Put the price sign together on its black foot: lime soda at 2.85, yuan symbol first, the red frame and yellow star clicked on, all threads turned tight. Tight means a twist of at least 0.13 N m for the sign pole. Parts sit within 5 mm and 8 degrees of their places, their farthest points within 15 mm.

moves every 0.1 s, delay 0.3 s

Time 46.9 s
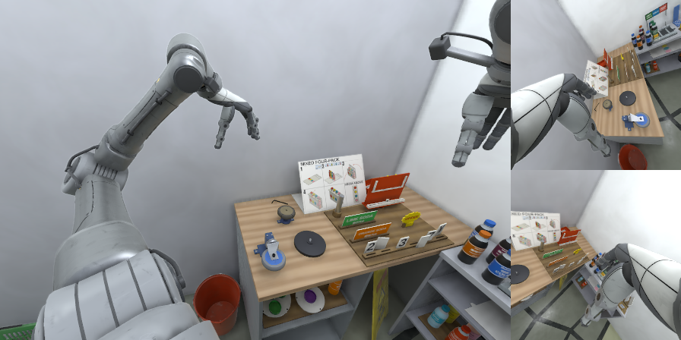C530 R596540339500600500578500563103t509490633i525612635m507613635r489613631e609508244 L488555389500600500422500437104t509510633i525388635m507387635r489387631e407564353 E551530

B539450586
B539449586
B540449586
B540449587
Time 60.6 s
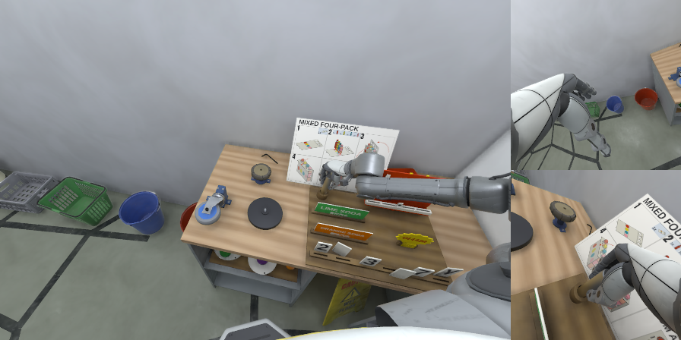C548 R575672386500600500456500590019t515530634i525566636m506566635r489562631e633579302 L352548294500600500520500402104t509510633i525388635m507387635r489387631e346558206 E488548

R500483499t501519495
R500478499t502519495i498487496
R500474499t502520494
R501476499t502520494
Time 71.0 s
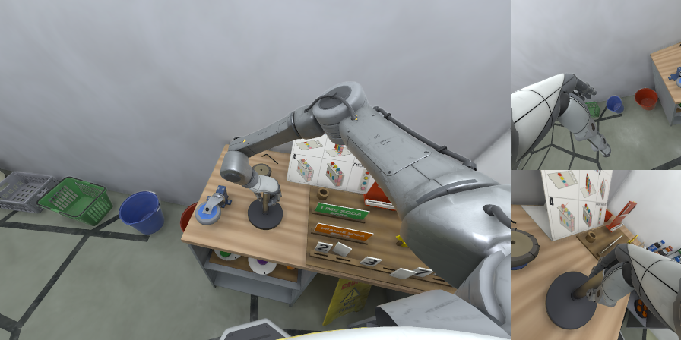C548 R511668365500600500600500499019t515531634i525566636m506566636r489560631e548563347 L352549294500600500520500402104t509510633i525388635m507387635r489387631e347559206 E488548

R500500500501555501500t497510497
R500499500501555501500t497510498
R501499500500555501500t497510498
R501500500500555501500t497510498
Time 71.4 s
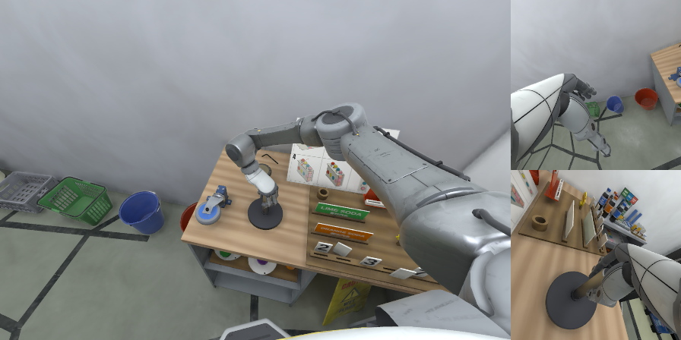C548 R511668365501600500569499427019t515531634i525567636m507566636r489560631e551574345 L352549294500600500520500402104t509510633i525388635m507387635r489387631e347559206 E488548

R501500500501555501500t497510497e542510493
R501499500501556501500t497510497
R501500500500556501500t497510497
R501499500500555502500t498510497
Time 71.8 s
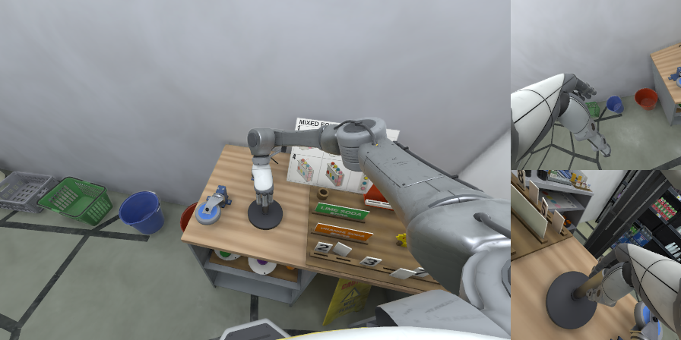C548 R511668365501600500494500400019t515531634i526566636m507566636r489560631e564581343 L352549294500600500520500402104t509510633i525388635m507387635r489387631e347559206 E488548

R502499500501555502500t498511497
R502499500501555501500t498511497
R502499500500554501500t498511497
R502500500501552501500t498511497
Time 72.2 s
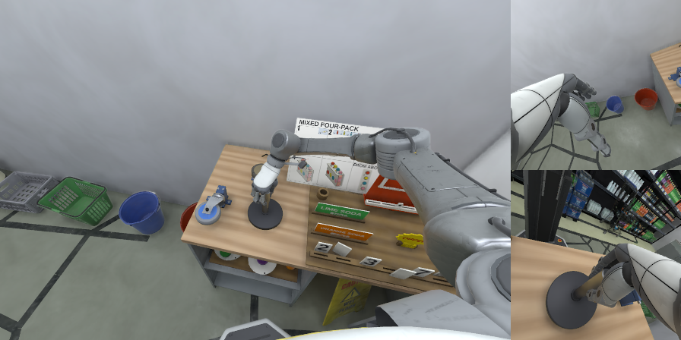C548 R511668365501600500423501436019t515530634i525566636m507566635r489560631e585583338 L352549294500600500520500402104t509510633i525388635m507387635r489387631e346559206 E488548

R502499499501542502500t498511497
R502499499500526502500t498511497
R501499499500515501500t498511497e494480509
R501499499500512500500t498511497
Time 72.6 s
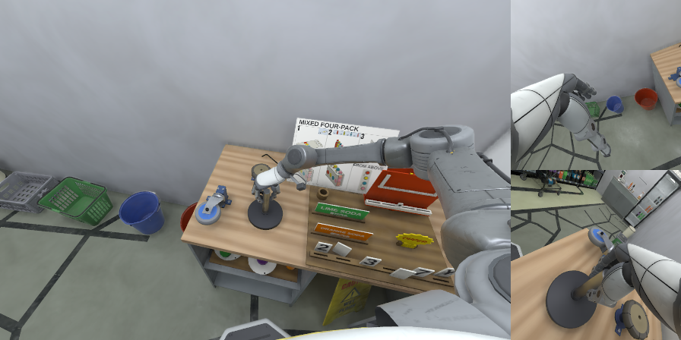C548 R511668365502600500400502507019t515530634i525566636m507566635r489560631e601578332 L352549294500600500520500402104t509510633i525388635m507387635r489387631e346559206 E488548

R501500499500511500500t498512497
R497501496500510501500t498511497e471467519
R499501496500510501500t498512498i498492498m500496499
R500500495499510500500t498512497i499494498m500497499
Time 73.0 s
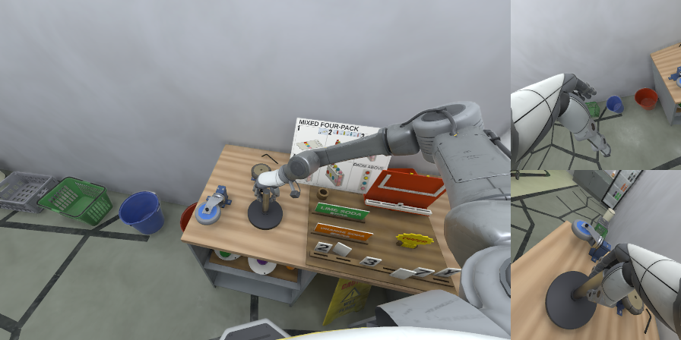C548 R511668365500600500405500531019t515530634i525566636m507565635r489560631e600567336 L352549294500600500520500402104t509510633i525388635m507387635r489387631e346558206 E488548

R502499497499511499500t498513497
R502499499500512499500t498513497e461478508
R501499499501515499500t498513497e481493504
R501499499501522500500t498512497e495503501
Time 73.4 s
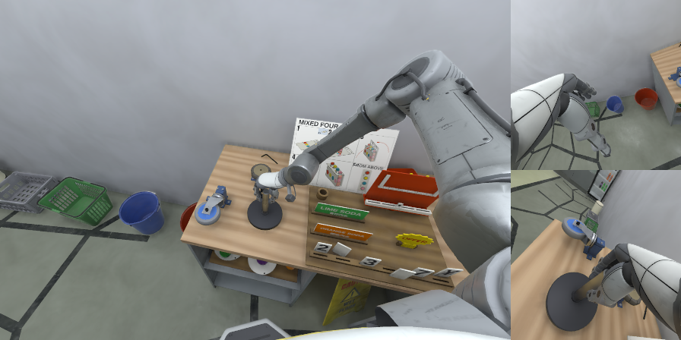C548 R510668364499600499411499545019t515529634i525565635m506565636r489560631e582548345 L352549294500600500520500402104t509510633i525388635m507387635r489387631e346559206 E488548

R502501499501526500500t498513496e497506501
R502502499500527499500t498513496e493507501 Le500499501
R500502500500534499500t498512497m500495498e493513501
R500503500501545500500t498512497e501527500
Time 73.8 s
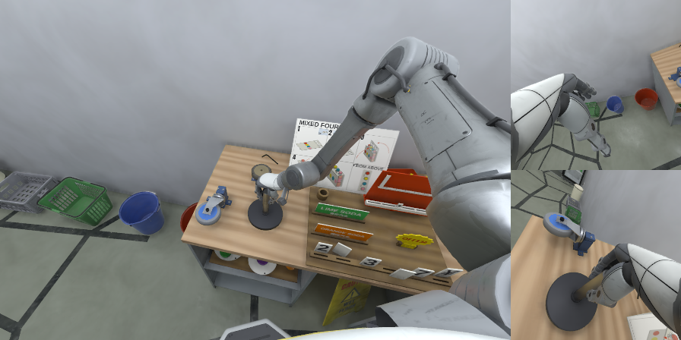C548 R510668365499600500427499568019t515529634i525564635m507566636r489560631e572542347 L352548294500600500520500402104t509510633i525388635m507387635r489387631e346558206 E488548

R501503499501552500500t498513497e507542498
R502503498500554499500t499513497i499497499m500497499e508554495
R502502497500548499500t499514497e507557492
R502502496500537499500t499514497
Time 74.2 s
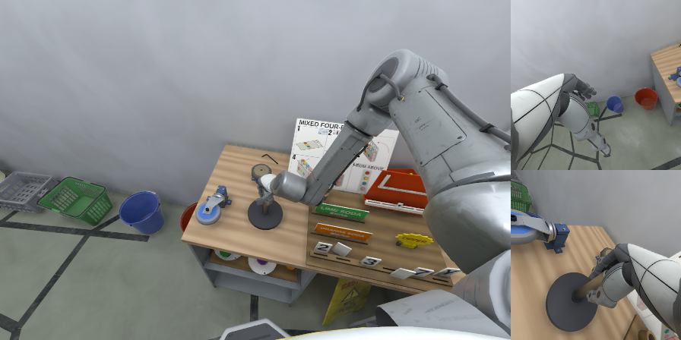C548 R510669366499600500475499597019t515528634i525563635m507565635r489560631e572548348 L352549294500600500520500402104t509510633i525388635m507387635r489387631e347559206 E488548

R502502497500523500500t498513497i499495499
R501502497t498512497m500495498
Rt498512497
Rt498511497i499493498m500494498
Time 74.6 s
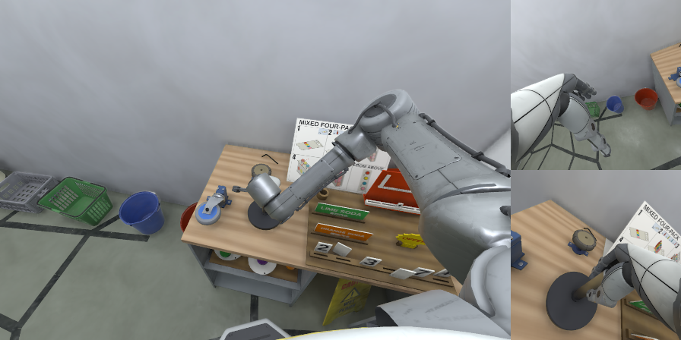C548 R511668365500600500537500593019t515530634i525565635m507566636r489560631e574567345 L352549294500600500520500402104t509510633i525388635m507387635r489387631e347559206 E488548

R501502498499500500500t498511497
Rt499505499i499497499m500497499
R501499498t500500501i500501500m499500500
Rt500499500m500501500r500501500
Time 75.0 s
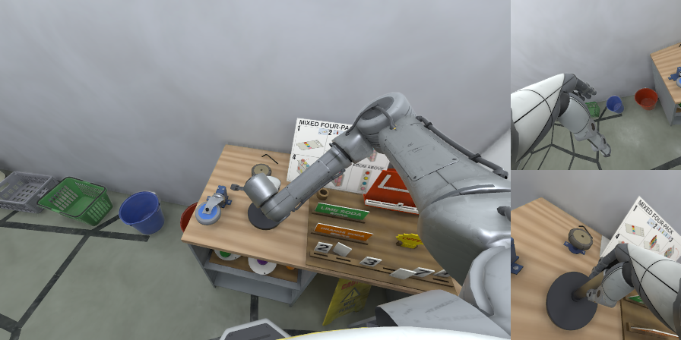C548 R511668365500600501541499591019t515530634i525565636m507567636r489560631e574568345 L352549294500600500520500402104t509510633i525388635m507387635r489387631e347559206 E488548

R501499498i500501500m500501500
R501499498500493500500t500499499i500501500r500502500
R501499498500483500500t500498500i500501500m500501500r500503500
R501500499500470500500t499495500i500505500m500506500r500506500e516487499
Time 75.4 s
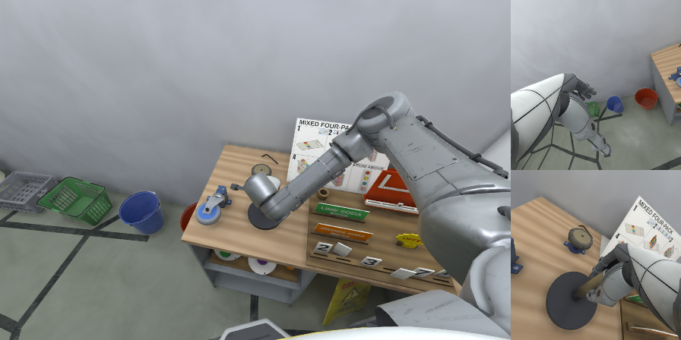C548 R511668365500600500541500591022t515529635i525567636m507568636r489560631e574568345 L352549294500600500520500402104t509510633i525388635m507387635r489387631e347559206 E488548

R501500500500458501500i499510499m500509499r500510500
R501500499500451501500t500498500i499508499m500507499r500511500e527480496
R502499499500449501500i500504500m500502500r500510500
R501499499499449500500t500501500
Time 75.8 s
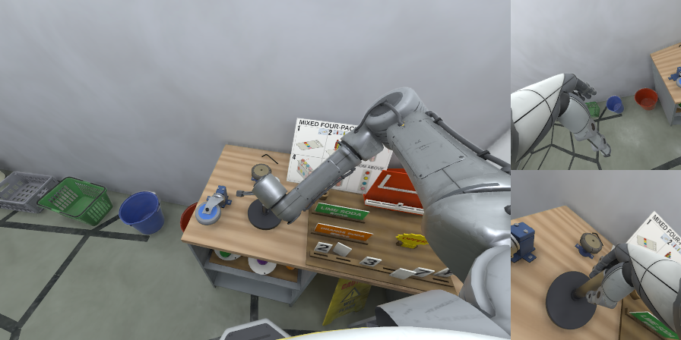C548 R511668365501600500510500600029t515526634i525570636m507572636r489564631e577565345 L352549294500600500520500402104t509510633i525388635m507387635r489387631e347559206 E488548

R501499500499449501500t500501500i500499500e522490493
R501499500499448501500i500499500
R502499499499449501500
R503499500499449501500
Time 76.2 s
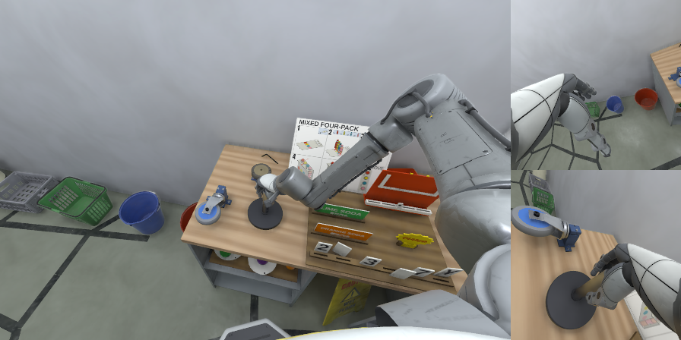C548 R510668365501600501439500579035t514525634i525576636m507576636r489576631e588558343 L352548294500600500520500402104t509510633i525388635m507387635r489387631e346558206 E488548

R503500500499449500500
R503499500499449500500
R501499500499449501500
R500499500499449501500
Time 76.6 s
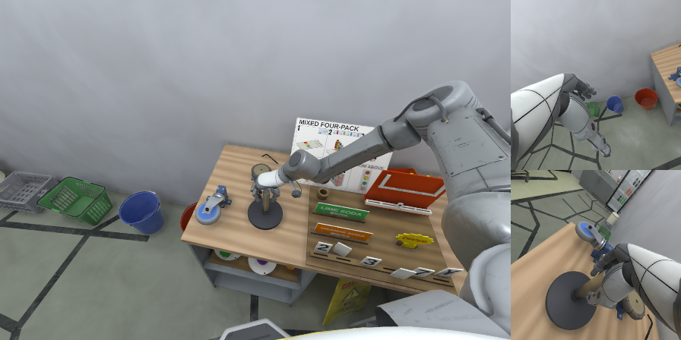C548 R511668365501600501401501514034t514526634i525576636m507576636r489576631e595560340 L352548294500600500520500402104t509510633i525388635m507387635r489387631e346559206 E488548

R499499500499449500500
R499498500499456499500
R500498500500467499500
R501498499500479500500
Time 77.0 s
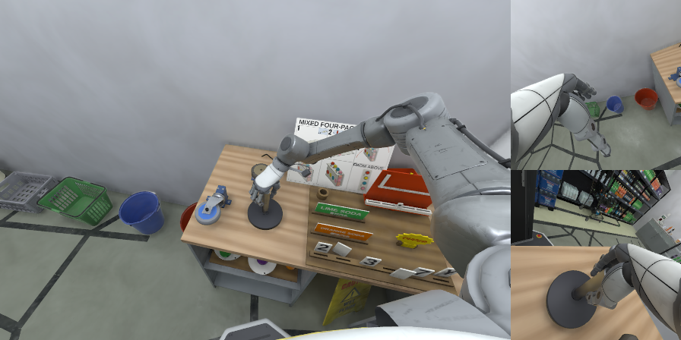C548 R511669365500600501419500442033t514526634i525576636m507576636r489576631e587566342 L352548294500600500520500402104t509510633i525388635m507387635r489387631e346559206 E488548

hold
R501499499500498500500
hold
hold
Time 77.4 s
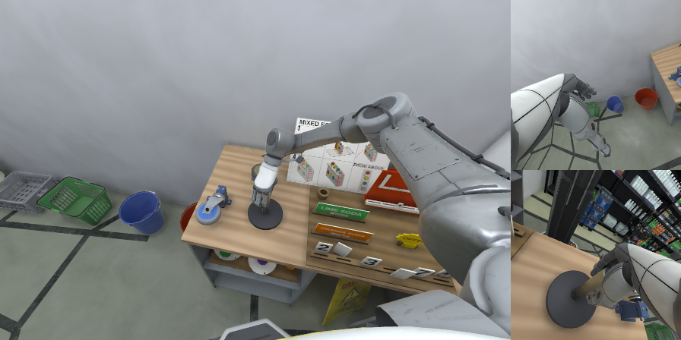C548 R511668365500600500450500413033t514526634i525576636m507576636r489576631e574568345 L352549294500600500520500402104t509510633i525388635m507387635r489387631e347559206 E488548

hold
hold
R500499499
hold
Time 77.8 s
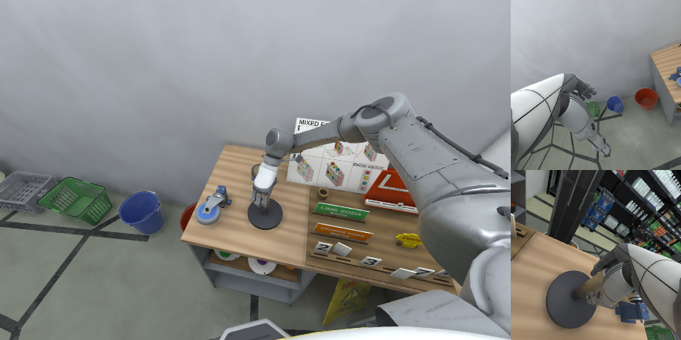C548 R511668365500600500451500413033t514526634i525576636m507576636r489576631e573568345 L352548294500600500520500402104t509510633i525388635m507387635r489387631e346558206 E488548

hold
R501500499500498500500
R501500499500489500500
R501499500500478500500
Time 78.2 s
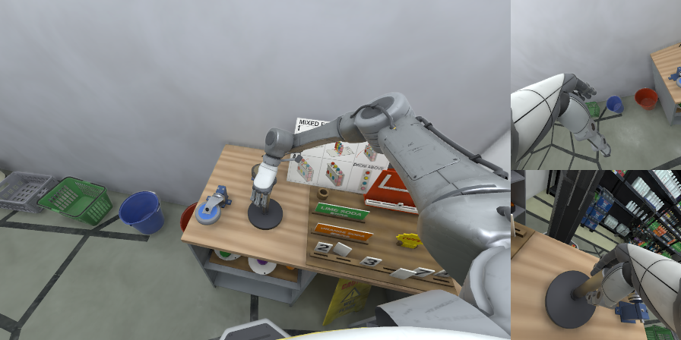C548 R511668365500600500451500413033t514526634i525576636m507576636r489576631e573568345 L352548294500600500520500402104t509510633i525388635m507387635r489387631e347559206 E488548

R501499499500465500500
R501500498500455499500
R500499499500450499500
R501499499500449499500e453492501
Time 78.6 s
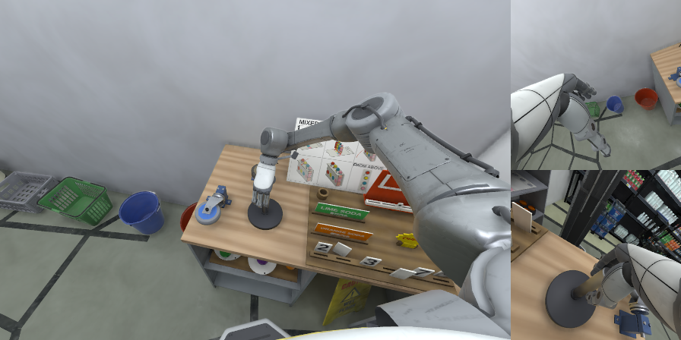C548 R511668365499600500472500404033t514526634i525576636m507576636r489576631e568569346 L352548294500600500520500402104t509510633i525388635m507387635r489387631e346559206 E488548

R501499499500449499500
R501499498500449499500
R502499498500449499500
R502499499501448500500
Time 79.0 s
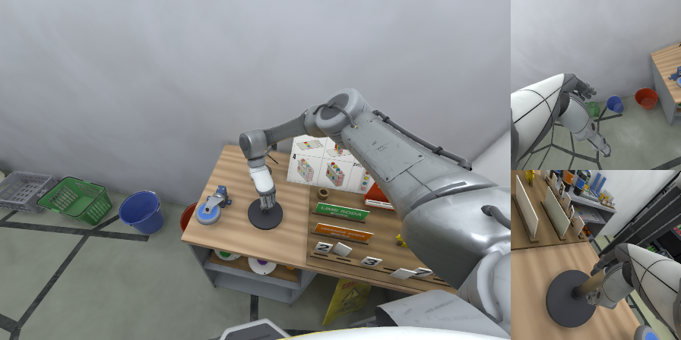C548 R511669365499600500544500410033t514526634i525576636m507576636r489576631e551567347 L352549294500600500520500402104t509510633i525388635m507387635r489387631e347559206 E488548

R501499499501449500500
R501499499500449499500e488483499
R501499499500449499500
R502499499500449500500e496483500
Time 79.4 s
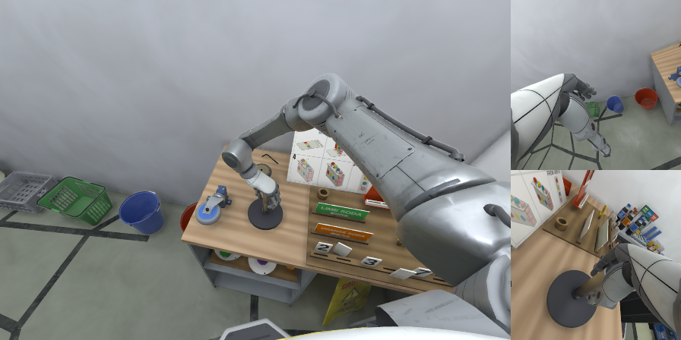C548 R511669365499600500594501466033t514526634i525576636m507576636r489576631e540559347 L352549294500600500520500402104t509510633i525388635m507387635r489387631e347558206 E488548

R502499498500448500500e501485501
R501499499501451500500
R501500498500460500500e509492502
R500498499500471500500e513498503
